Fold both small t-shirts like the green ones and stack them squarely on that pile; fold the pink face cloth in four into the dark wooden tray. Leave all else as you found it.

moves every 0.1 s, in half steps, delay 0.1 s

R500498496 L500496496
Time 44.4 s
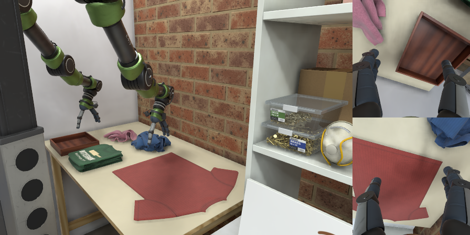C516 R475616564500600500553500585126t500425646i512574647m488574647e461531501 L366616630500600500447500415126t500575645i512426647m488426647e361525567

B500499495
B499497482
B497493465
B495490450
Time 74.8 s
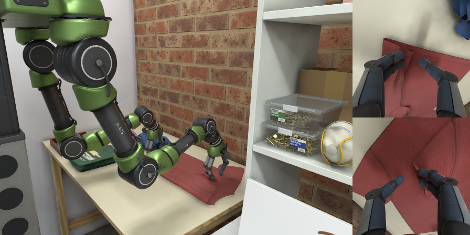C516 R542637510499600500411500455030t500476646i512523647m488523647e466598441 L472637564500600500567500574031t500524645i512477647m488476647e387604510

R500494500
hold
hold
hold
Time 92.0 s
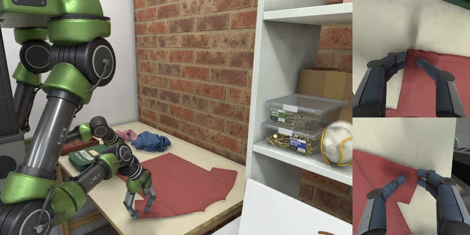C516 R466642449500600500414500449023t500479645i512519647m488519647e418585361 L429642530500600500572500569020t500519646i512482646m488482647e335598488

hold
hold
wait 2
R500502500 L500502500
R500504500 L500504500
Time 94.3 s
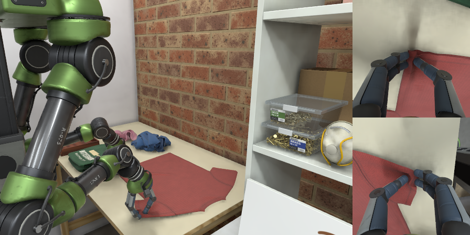C516 R466643450501600500414501450012t500485645i512514647m488513646e417586362 L430644531501600500573499568009t500514645i512487647m488487647e336598488

R507504505t500504501i500494500m500496501 L503506503t500496500i500505500m500505500
R506504502t500504501i500494500m500495500 L503506503i500505500m500505500
R504506501t500505500i500494500m500494500 Lt500496501i500506500m500505500
Rt500505500i500494500m500494500 Li500506500m500506500
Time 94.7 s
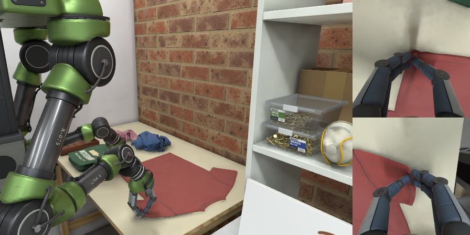C516 R468643450501600500414501450000t500490646i512507647m488508647e416586363 L430644531501600500573500568000t500509645i512493647m488493647e338599488

Rt500501500i500494499m500494500 L499506502t500501500i500507499m500506499
R500506500t500506498i500493497m500494498 L499506502t500494497i500508496m500507497
R500506500t500519490i500483491m500485492 Lt500481490i500517491m500516492
Rt500529482i500475486m500477486 Lt500470482i500525485m500524486
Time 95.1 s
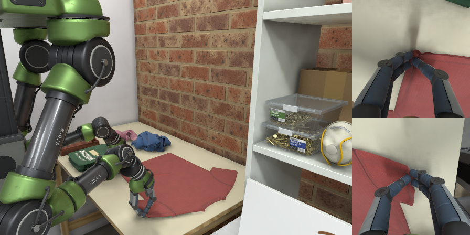C516 R468643450501600500414501449000t500491646i512505648m488505648e416587364 L430643531500600500573500568000t500509646i512495648m488495648e338599488

R500504500t500532478i500473483m500474484 L500504500t500468480i500527484m500526485
Rt500531479i500473484 Lm500525485
Rm500475485
Lt500471481
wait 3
R505490504 L501498503
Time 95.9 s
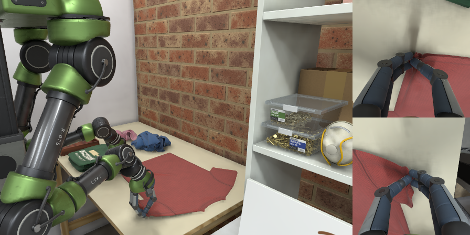C516 R468643451500600500414500449000t500493645i512504647m488504647e416587364 L430644531500600500573500568000t500506644i512495647m488496647e338599488

R512478509 L503494503
R517466513 L507490505500498500500
R520460516499500502500 L509486505
R523458519 L508484507
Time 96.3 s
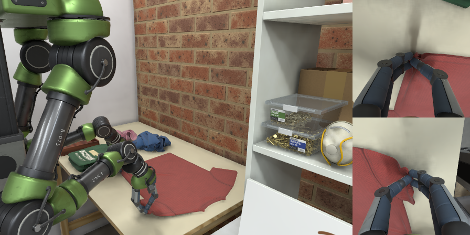C516 R470640452500600500414500450000t500493645i512504647m488504647e415588366 L431643532500600500573500569000t500506644i512495647m488496647e339599489

R527456520499502502500 L508484507
R530458524 L510486508
R535458528500502500500 L511488510
R540460532 L513488511
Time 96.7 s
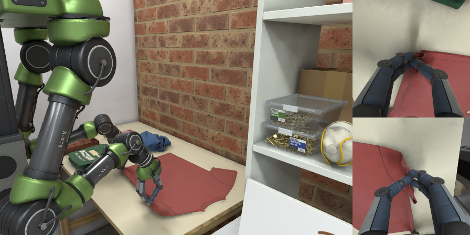C516 R474633455499600500413499450000t500493645i512504647m488504647e415592373 L433640533500600500572500569000t500506644i512495647m488496647e341600489

R546460536500502500500 L515488512500498500500
R552460543 L519488513
R557462547500502500500 L520488516
R562468551 L521490518500498500500
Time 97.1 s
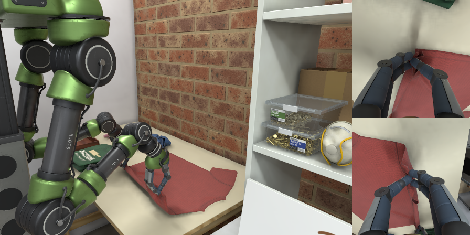C516 R482626461499600500413499451000t500493645i512504647m488504647e419598385 L435638535500600500572500570000t500506644i512495647m488496647e344601490

R566474552500502500500 L521492518
R568484553 L522496516500498500500
R568496553 L522498516
R566508552 L520502516500498500500
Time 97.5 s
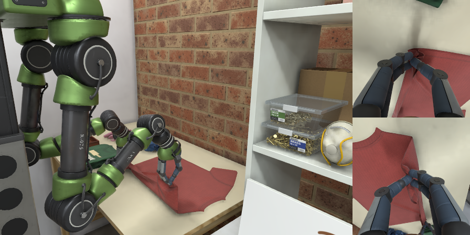C516 R492623470499600500412499452000t500493645i512504647m488504647e428604400 L439637538500600500571500570000t500506644i512495647m488496647e349603492

R564518551 L520504516
R561526548 L518504515500498500500
R556530544 L516506514
R549532539 L515506512500498500500
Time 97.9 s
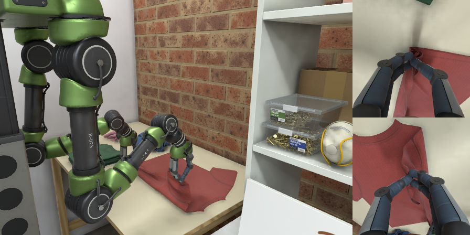C516 R503626479499600499412499452000t500493645i512504647m488504647e436605410 L442638541500600500571501571000t500506644i512495647m488496647e354604493

R544532536 L514506509
R538534529 L512506509502496501500
R533536525 L508508507
R527538520 L508508507
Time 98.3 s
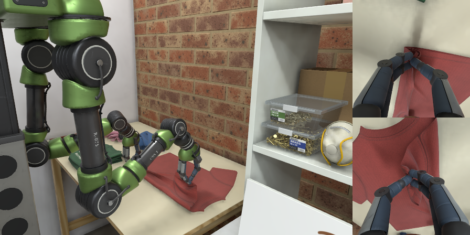C516 R511632484499600499412499452000t500493645i512504647m488504647e441606416 L445639543499600500569501572000t500506644i512495647m488496647e356604494

R525538520 L507508505
R522540516 L507508505
R518538515 L505508504500498500500
R512526509 L503506503
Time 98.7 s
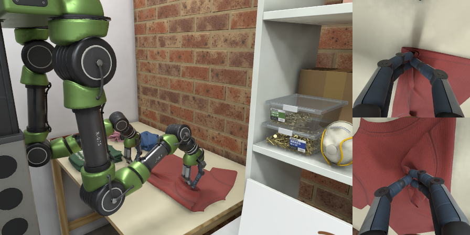C516 R515638488499600499412499452000t500493645i512504647m488504647e443606418 L446641544499600500569500572000t500506644i512495647m488496647e358605495

hold
R502504501
hold
hold
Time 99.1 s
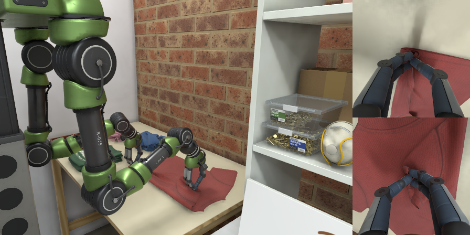C516 R516641489499600500412499452000t500493645i512504647m488504647e444605419 L446641544499600500568501573000t500506644i512495647m488496647e358605495

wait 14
R502498501 L502498501499500497500
R504498501501502498500 L503498503
R507498505 L502498505
R507498505 L502498507501502498500
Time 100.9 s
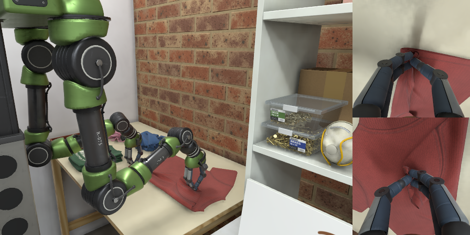C516 R517641489500600500412499452000t500493645i512504647m488504647e444605419 L447641545500600500568500573000t500506644i512495647m488496647e359605495

R505498504501500498500
R502498501
L500498500500500500500
hold
hold
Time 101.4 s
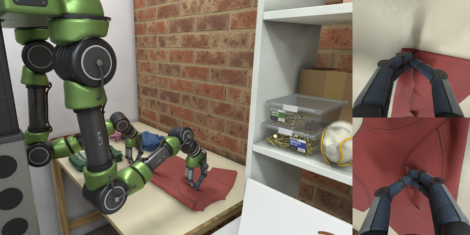C516 R518641490500600500412500452000t500493645i512504647m488504647e445605420 L447641545501600500569500572000t500506644i512495647m488496647e359605495

hold
L498498499
hold
R499498497
L498498499
hold
L498498499
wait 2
Rt500527483i500477486m500478487 Lt500474483i500523486m500522487
R498498499t500513492i500491493m500492494 Lt500489493i500509493m500508494
Rt500494499i500508498m500508499 Lt500507500i500492498m500491499
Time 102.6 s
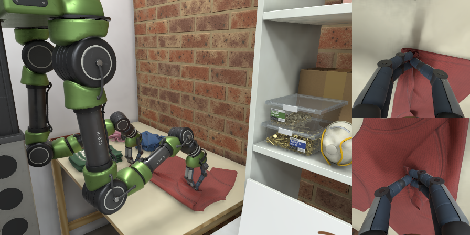C516 R518640489500600500412500452000t500493645i512504647m488504647e444605420 L447641545500600500569500572000t500506644i512495647m488496647e359605495

Rt500487501i500514500m500514500 L500498500t500514501i500486499m500486500
R500498500t500485502i500516500m500515501 Lt500516502i500485500m500485500
Ri500511501m500511501 L500496500t500511502i500490501m500489501
R500496500t500496500i500504500m500504500 Lt500503501i500496501m500496501
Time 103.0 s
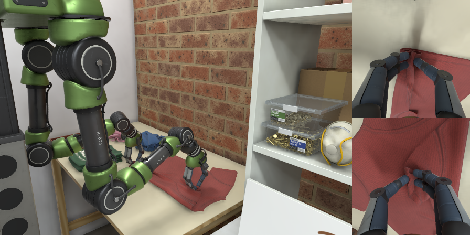C516 R518640489500600500412500452014t500483645i512515646m488515646e444605420 L447641546500600500569500572015t500517645i512485646m488485646e359605496

Rt500501500
R500496500t500501500m500499500 L500498500t500499500i500501500m500501500
Rt500503499i500498499m500498499 L500498500i500501500
Rt500506498i500495499m500495499
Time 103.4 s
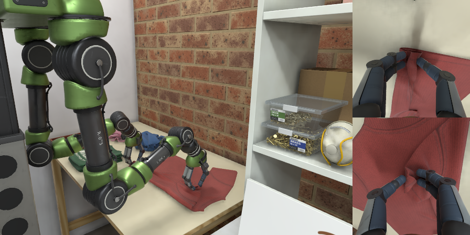C516 R518640490500600500412500452022t500480645i512519646m488519646e445605420 L447640546500600500569500572022t500520646i512481647m488481647e360605496

Rt500508497i500494498m500493498
Rt500506498m500495499
Rt500502500i500498500m500498500
Rt500499501i500500501
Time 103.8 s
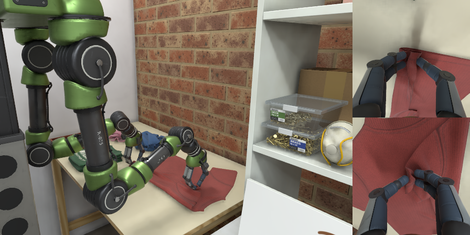C516 R518640490500600500412500452009t500487643i512514645m488513645e445605420 L447640546500600500569500572021t500520646i512481647m488481646e360605496

Rt500498501i500501501m500501501
Rt500498501
hold
Rm500501500
Rt500499501i500501501
R503492503499500502500 L503492503
R515476512t500499501 L513474511502500501500
R528462523 L528460521
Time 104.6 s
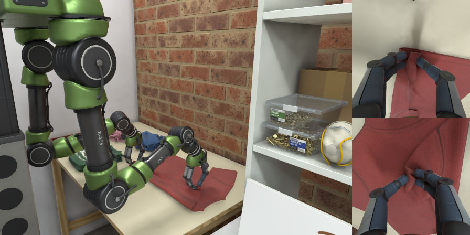C516 R518639490500600500412500452013t500484645i512515646m488515646e445605420 L448640546500600500569500572021t500520646i512481647m488481646e360605496

R543456533t500497500i500502500m500503501 L541454532
R558454545500502500500t500496500i500503500m500504501 L554454543499498502500
R575456557500504500500i500503500 L567456555
R588456569500506500500m500502500 L579456563500496500500
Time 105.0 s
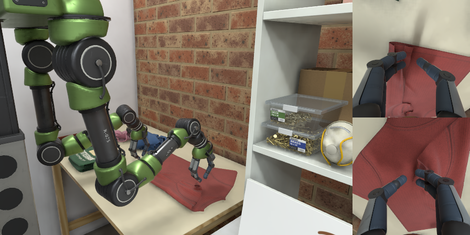C516 R526633496499600500412499453018t500481645i512517647m488517647e452604427 L455633552500600500569500573021t500520646i512481647m488481646e369606500

R597460578500508500500 L589462571500496500500
R602468582500510500500 L596468576500496500500
R599478579503508499500 L598480576500496500500
R591490572503508499500 L592490574
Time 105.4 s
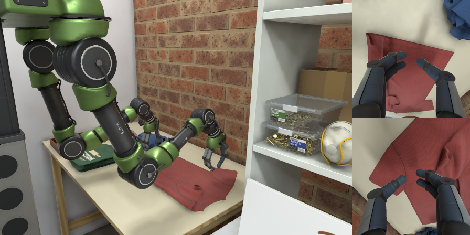C516 R541627509499600499410499457021t500480645i512518647m488518647e466598441 L469627563499600500567501574021t500520646i512481647m488481646e386604510

R580502561 L584502567
R568510553501504498500 L576510560
R556516544 L568516553
R544516536 L552516543
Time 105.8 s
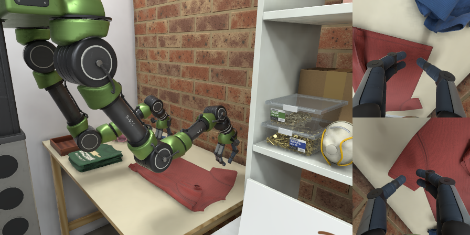C516 R553628518499600500409499459021t500480645i512518647m488519646e477590452 L482627573499600499566501575021t500520646i512481647m488481646e400599519

L533510527
R512504509
hold
hold
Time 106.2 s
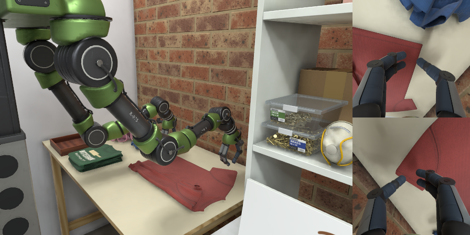C516 R559630523499600500408499460021t500480645i512518647m488519646e482585456 L489630579499600500566501575021t500520646i512481647m488481646e406596523

R498498499
L498500499
R504506506 L500508500
R509514510500496500500 L501516503501502498500
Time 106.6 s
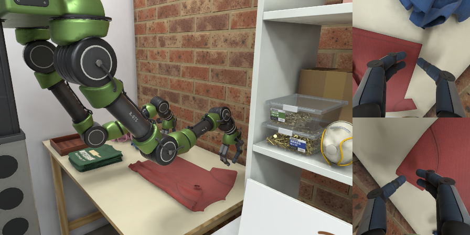C516 R559630523499600500408500460021t500480645i512518647m488519646e482585456 L489630579499600500566500575021t500520646i512481647m488481646e406596523

R515526516500494500500 L502526505
R517534517501492498500 L504536508501504498500
R517542517501492498500 L504544506
R513546511 L503548503
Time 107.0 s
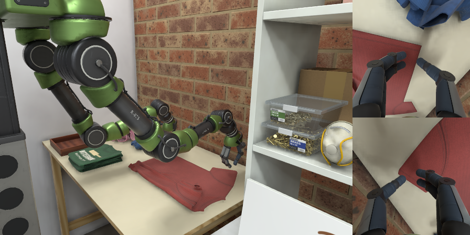C516 R562634525500600500410500457021t500480645i512518647m488519646e484583458 L490634580500600500567500574021t500520646i512481647m488481646e406596523

R508544507501496498500 L502546501
R505540504500496500500 L500540500
R502528501 L498528499
R500514500
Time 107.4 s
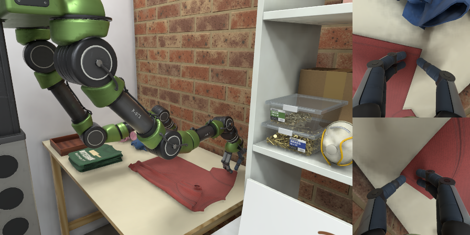C516 R564642527500600500411500454021t500480645i512518647m488519646e485582459 L490642581500600500568500574021t500520646i512481647m488481646e405597522

hold
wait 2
R498500499
R498502499 L498502499
R498504499 L498504499
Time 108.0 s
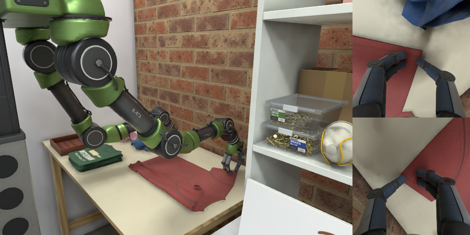C516 R564643527500600500411500454021t500480645i512518647m488519646e486581459 L490643581500600500568500574021t500520646i512481647m488482646e405597522

R498506499 L498506499
R498508499 L498508499
hold
R498506499 L500506500
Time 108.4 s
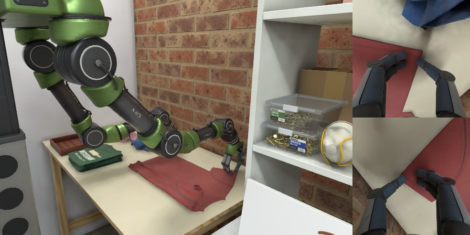C516 R564643527500600500411500454021t500480645i512518646m488518646e486581459 L490644581500600500568500574021t500520646i512482646m488482646e405597522

Lm500499501
Ri500501500 Li500499501
hold
Ri500501501m500500501
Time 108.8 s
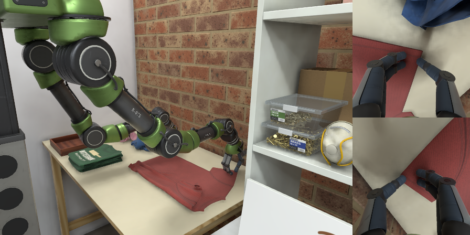C516 R564644527500600500411500454021t500480645i512518646m488519646e486580460 L490644581500600500568500574021t500520646i512482646m488482646e405597522

hold
R497506497t500502501i500499501m500498501 Lt500497500i500502501m500502501
R495506496t500504500i500495500m500495500 L497506497t500495500i500504500m500504500
R493506495t500505500m500495500 L495506496t500495500i500505500m500505500
R491506495t500505500i500495500m500494500 L495506496t500495500i500505500m500505500
R491506495t500505500i500495500m500495500 L496504494t500495500i500505500m500505500
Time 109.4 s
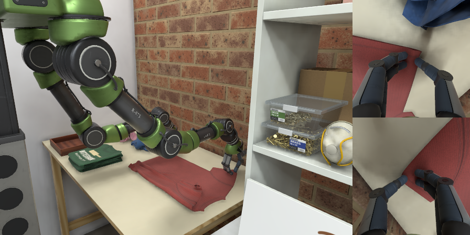C516 R564643527500600500411500454013t500484645i512515646m488515647e486581459 L490644580500600500568500574013t500515646i512485646m488485646e405597522

R491506495t500505500i500495500m500495500 L494504493t500495500
R491506495t500505500i500495500m500495500 L494504493t500495500i500504501m500504501
R489506494500500500500t500505500i500495500m500495500 L494506493t500494500i500504501m500504501
R489506494t500505500i500495500m500495500 L494506493t500494500i500504501m500504501
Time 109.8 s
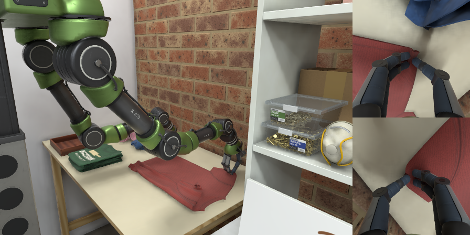C516 R563643526500600500411500454002t500490645i512509646m488509646e485582458 L490643580500600500568499573003t500510646i512490646m488490646e404597522

Rt500505500i500495500m500495500 Lt500494500i500505500m500505500
Rt500505500i500496500m500496500 L495506496t500493499i500505500m500505500
Rt500505500i500496500m500495500 Lt500497499i500506500m500506500
Ri500495500m500495500 Li500501499m500506499
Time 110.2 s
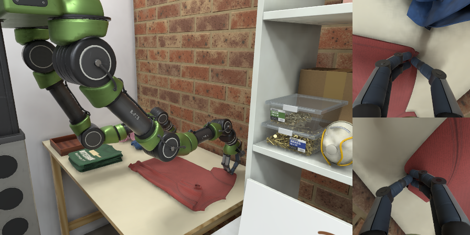C516 R562643526500600500411500454000t500495646i512505647m488505647e484583458 L489643579501600501568499573000t500508647i512492647m488493647e404598521

R497508497t500505498i500497499m500496499 Lt500491496i500505498m500505498
Rt500517490i500486493m500487493 Lt500478489i500514493m500513493
R497508497t500528481i500478487m500478487 L498506499t500468480i500522488m500521487
Rt500531478i500475485m500475485 Lt500465476i500526485m500525485
Rt500529480
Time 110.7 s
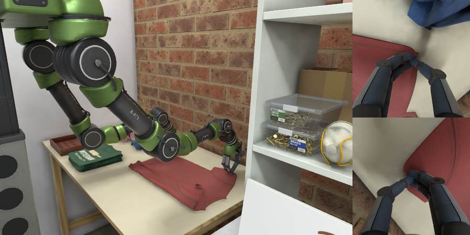C516 R562644526500600500411500454000t500498644i512502646m488502646e484583458 L489643579501600500568499573000t500506646i512494647m488495647e403598521

Rt500527481
Li500525486
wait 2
R492490493 L496500499
R485476488 L492494497
R479462482i500478487 L491490495
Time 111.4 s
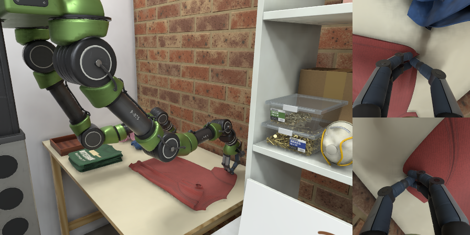C516 R562644526500600500411500454000t500500643i512501645m488500645e484583457 L489643579501600500568499573000t500505646i512494646m488495646e403598521

R474454478 L489486494t500468478
R469448474t500520485i500483490m500484490 L488482493499498502500
R464446470t500518487i500485491 L488480493
R459446466 L486482491
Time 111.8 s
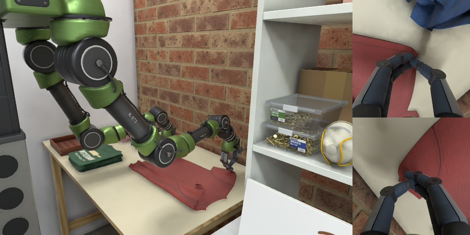C516 R559638523500600500411500454000t500507639i512495642m488494642e480587454 L488642578500600500568500574000t500505646i512495646m488495646e402598520

R454446462 L484484490
R448450457t500488506i500509505m500510505 L481486487
R444452454 L480486486
R444456454500498500500t500489505m500509504 L480488486
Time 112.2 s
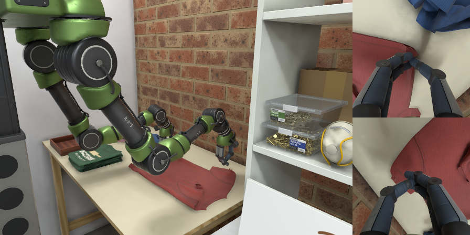C516 R551629517500600500411500454000t500506641i512496643m488495643e475592450 L485639577499600500567500574000t500505646i512495646m488495646e401599519

R444462454i500508503m500509503 L481490487
R448468457t500490503i500509503 L481492487
R451474461499498502500m500509504 L483494487
R456480464i500509504m500509504 L485496488
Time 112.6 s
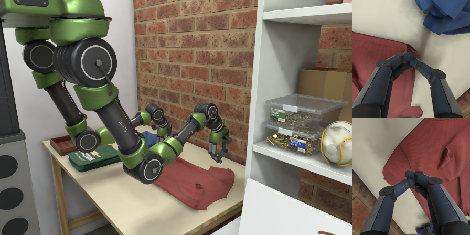C516 R542622510501600500412501453000t500504641i512496643m488496643e469596444 L482638575500600500567500574000t500505646i512495646m488495646e398600518

R460484468i500509504m500509504 L487498489
R472490479t500491503 L490498492
hold
hold
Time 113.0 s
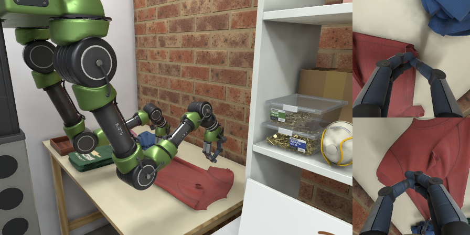C516 R536619505500600500412500453000t500503641i512496643m488496643e465599440 L481637573500600500567500574000t500505646i512495646m488495646e397601517

hold
Rt500491503
Ri500510505m500510505
R499498497t500491502
hold
R502500501t500491503i500512506m500512506
R512506509t500485504i500518507m500519507
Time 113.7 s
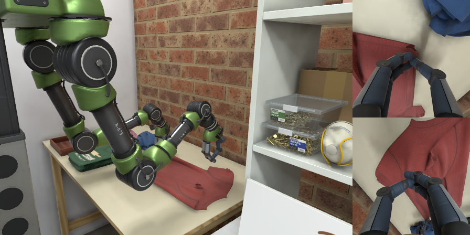C516 R535619504500600500412500453000t500502640i512494642m488494642e464599440 L480637573499600500567501574000t500505646i512495646m488495646e396601517

R523512519t500476504i500525507m500525507
R535516528t500471504i500531507m500531507
R543520535t500471504
R551524542501502498500i500524505m500526506
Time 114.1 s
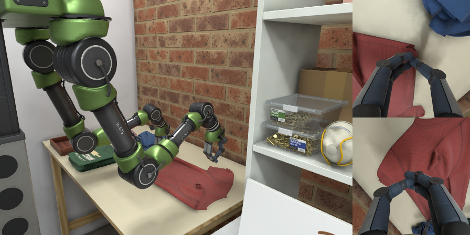C516 R538621507500600500412500453000t500494639i512503644m488500643e467598442 L480637573499600500567500574000t500505646i512495646m488495646e396601517

R556526546t500493501i500509501m500510501
R559528547501504498500t500499501i500503499m500503499
R557528547t500502501i500500499
R554526543t500502501i500499499m500499499
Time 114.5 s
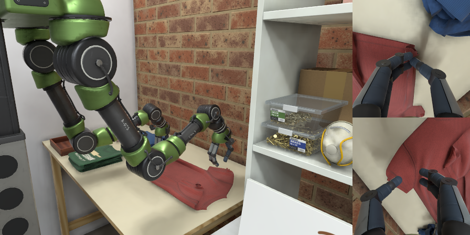C516 R547625514500600500411500454035t500472643i512525649m488525648e473594448 L480637573499600500567500574000t500505646i512495646m488495646e396601516

R549524539501502498500t500502501i500499499
R543520535t500502501m500499500
R534514530i500499500
R521508518i500499500
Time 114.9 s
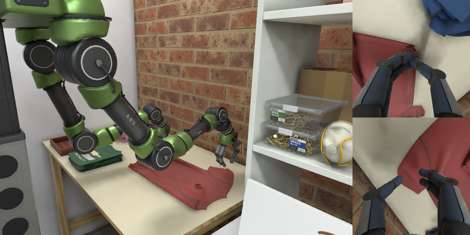C516 R556630521500600500411500455032t500475645i512524647m488524647e479588453 L480637573499600500567501574000t500505646i512495646m488495646e396601516

Rm500499500
Rt500501500m500499499
R498498499500500500500
Ri500499499m500499499
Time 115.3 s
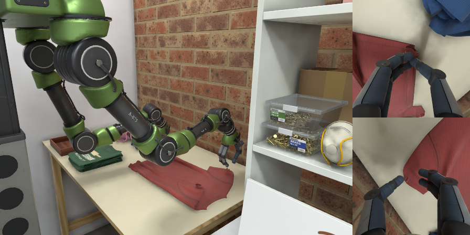C516 R559631524500600500411500455030t500476645i512523647m488522647e481586455 L480637573499600500567500574000t500505646i512495646m488495646e396601516

Rt500501501
R496510505
R491524512
R490536516500498500500
R491544514
